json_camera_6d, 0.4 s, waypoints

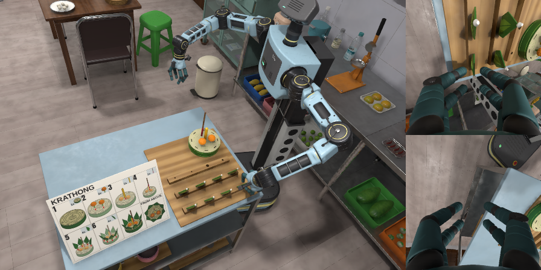R -148 -324 1756, -12 77 63, 73 49 -47, 36, tips 19 -26 131, 19 26 131, -19 26 131, -19 -26 131. L 209 220 1378, -17 25 95, -38 -91 17, 21, tips 19 19 131, 19 -19 131, -19 -19 131, -19 19 131. Base. Camera 2076, 11 -65 -75
{"right": {"position": [-0.148, -0.324, 1.756], "rotation": [0.668, -0.402, 0.626, 0.734, 0.494, -0.466], "gripper": 0.036, "thumb": [0.019, -0.026, 0.131], "index": [0.019, 0.026, 0.131], "middle": [-0.019, 0.026, 0.131], "ring": [-0.019, -0.026, 0.131]}, "left": {"position": [0.209, 0.220, 1.378], "rotation": [-0.910, 0.331, -0.251, -0.377, -0.911, 0.168], "gripper": 0.021, "thumb": [0.019, 0.019, 0.131], "index": [0.019, -0.019, 0.131], "middle": [-0.019, -0.019, 0.131], "ring": [-0.019, 0.019, 0.131]}, "base": [0.000, 0.000, 0.000]}

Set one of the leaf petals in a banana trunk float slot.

{"right": {"position": [-0.147, -0.324, 1.756], "rotation": [0.668, -0.402, 0.627, 0.735, 0.493, -0.466], "gripper": 0.036, "thumb": [0.019, -0.026, 0.131], "index": [0.019, 0.026, 0.131], "middle": [-0.019, 0.025, 0.131], "ring": [-0.019, -0.025, 0.131]}, "left": {"position": [0.198, 0.231, 1.417], "rotation": [-0.910, 0.329, -0.251, -0.374, -0.913, 0.160], "gripper": 0.014, "thumb": [0.019, 0.013, 0.131], "index": [0.019, -0.014, 0.130], "middle": [-0.019, -0.013, 0.130], "ring": [-0.019, 0.014, 0.130]}, "base": [0.000, 0.000, 0.000]}
